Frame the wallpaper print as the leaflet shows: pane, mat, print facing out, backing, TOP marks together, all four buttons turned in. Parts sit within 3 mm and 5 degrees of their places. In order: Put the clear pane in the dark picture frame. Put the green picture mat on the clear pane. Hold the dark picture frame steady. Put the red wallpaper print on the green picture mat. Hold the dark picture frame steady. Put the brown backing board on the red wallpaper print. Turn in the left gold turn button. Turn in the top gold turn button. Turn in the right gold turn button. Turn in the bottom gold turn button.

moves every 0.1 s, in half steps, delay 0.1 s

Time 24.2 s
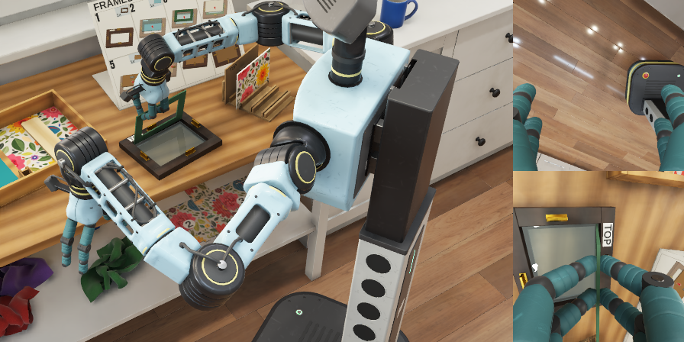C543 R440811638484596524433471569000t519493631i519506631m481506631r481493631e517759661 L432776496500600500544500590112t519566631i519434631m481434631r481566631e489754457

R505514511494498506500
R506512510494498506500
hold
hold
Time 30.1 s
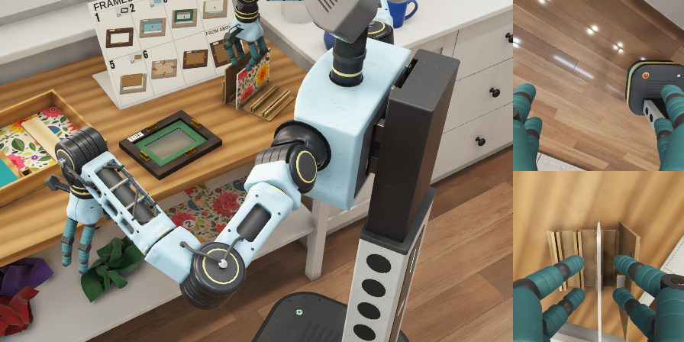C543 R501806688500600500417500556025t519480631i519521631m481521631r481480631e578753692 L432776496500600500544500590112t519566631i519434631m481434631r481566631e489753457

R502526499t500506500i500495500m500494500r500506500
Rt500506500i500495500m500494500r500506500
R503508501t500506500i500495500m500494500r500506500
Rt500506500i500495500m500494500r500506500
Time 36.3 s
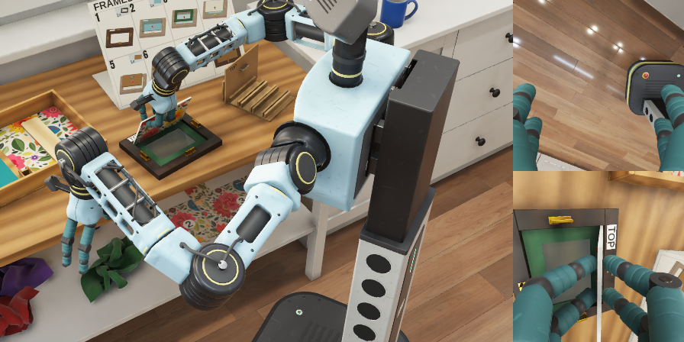C543 R444816635472591530437459566012t519488631i519515631m481514632r481488631e520758666 L432776496500600500544500590112t519566631i519434631m481434631r481566631e489754457

R530548472502500503500t500488500i500509500m500510500r500488500
R526552474
R522550479
R518548484
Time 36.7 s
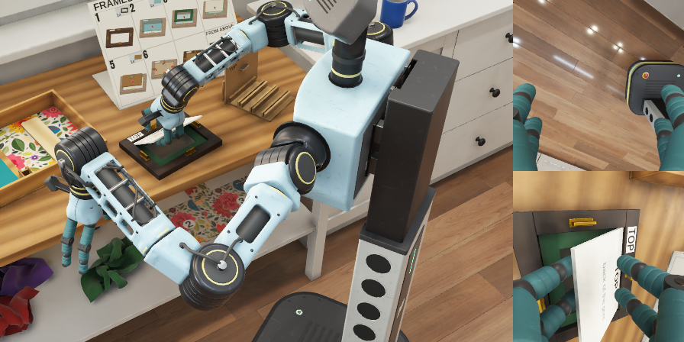C543 R448823631471591531438458566033t519476631i519525631m481524632r481476631e520762665 L432776496500600500544500590112t519566631i519434631m481434631r481566631e489754457

R515542486
R514538489
R514532489
R516524488e500506496
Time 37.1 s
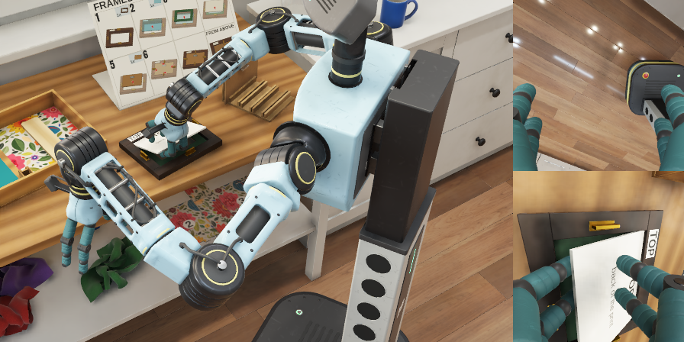C543 R450830629471591531438458566033t519476631i519524631m481524632r481476631e521765664 L432776496500600500544500590112t519566631i519434631m481434631r481566631e489754457

R516514488
R515506486
R517500485
R515498486
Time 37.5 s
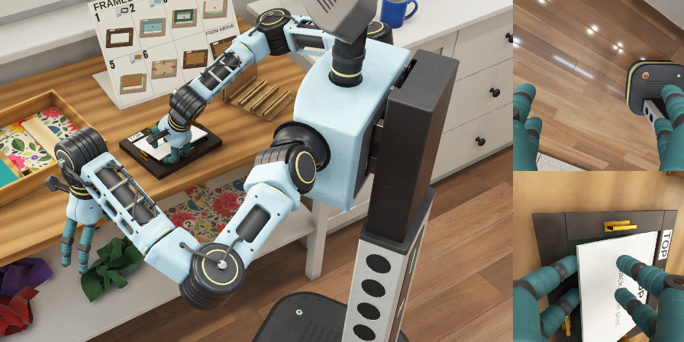C543 R452833627471591531438458566033t519476631i519524631m481524632r481476631e521766663 L432776496500600500544500590112t519566631i519434631m481434631r481566631e489753457

R512500490
hold
hold
hold
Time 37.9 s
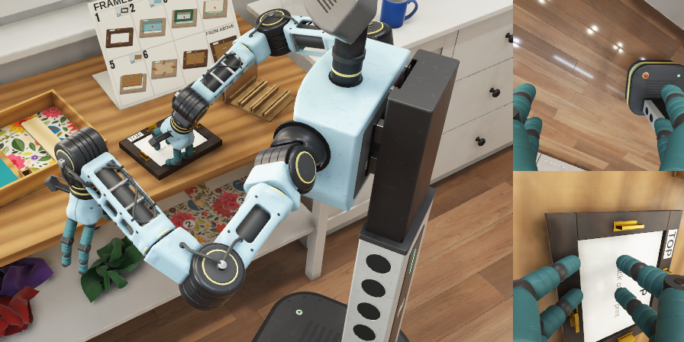C543 R453833625471591530438458566032t519476631i519524631m481524632r481476631e521767663 L432776496500600500544500590112t519566631i519434631m481434631r481566631e489753457

hold
R504474502t500495500i500504500m500504499r500495500
R508450505501500502500t500494500r500494500
R521430522507498507500t500496500m500503500r500495500
R539428544511496514500t500499500r500498500
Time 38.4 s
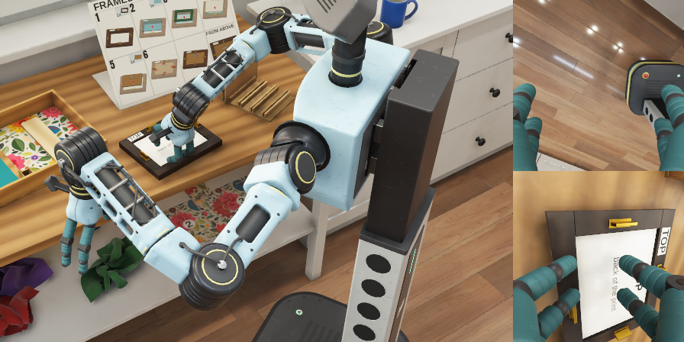C543 R454829625470591531438457566040t519472631i519527631m481527631r481472631e521766664 L432776496500600500544500590112t519566631i519434631m481434631r481566631e489753457

R561444571517494520500e557466568
R578466590522494524500r500501500e578470579
R587484601525494529500
R593492607526494531500
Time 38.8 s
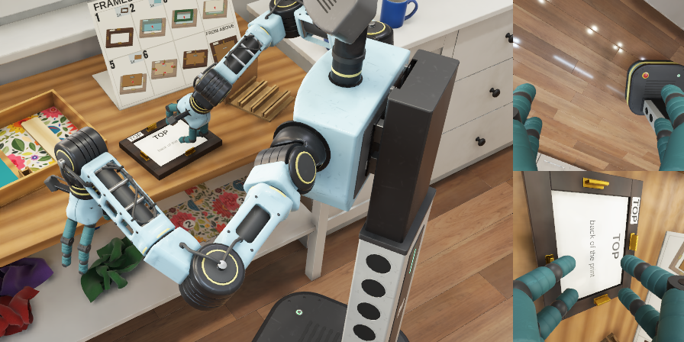C543 R463820636459583538441445559041t519471631i519528631m481528631r481471631e529760674 L432776496500600500544500590112t519566631i519434631m481434631r481566631e489754457

R596496608526492531500
R597498607528492530500e633492561
R597498607528492530500e645492551
R596498605527492532500e653492537
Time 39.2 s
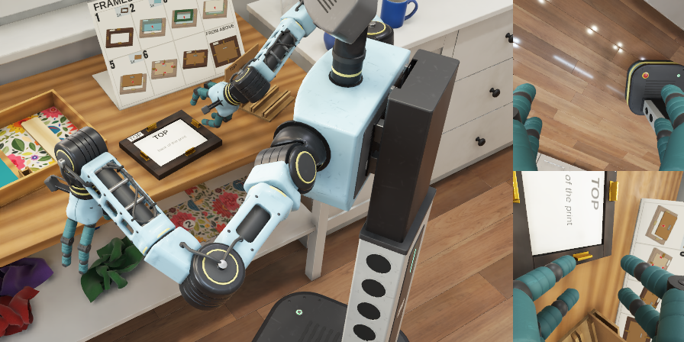C543 R477819654444568547450427547041t519471631i519528631m481528631r481472631e548759686 L432776496500600500544500590112t519566631i519434631m481434631r481566631e489754457

R596498605527492532500
R596498605527492532500
R597496607527492532500
R597498607529492531500
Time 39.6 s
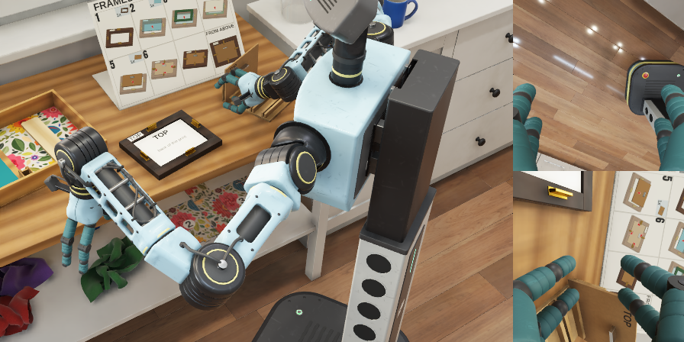C543 R491818671431550552463413534041t519471631i519528631m481528631r481472631e574758691 L432776496500600500544500590112t519566631i519434631m481434631r481566631e489754457

R596498608529492531500
R594500604529492531500
R581506596529492531500
R563512581529494531500
